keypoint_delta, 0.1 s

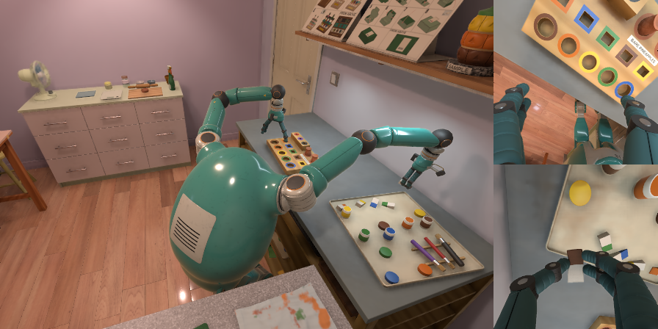R 710 689 872, -11 99 9, -81 -4 -58, 17, tips 0 -17 145, 12 16 146, -12 17 146. L 157 647 1228, 0 100 0, 75 0 -67, 126, tips 0 75 145, 12 -74 147, -12 -74 147. Base. Camera 796, 1 56 83, 100 -1 0

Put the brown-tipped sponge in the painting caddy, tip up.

R500492500497500497504501502t500500500i500499500m500500500 L500500500 B500500500
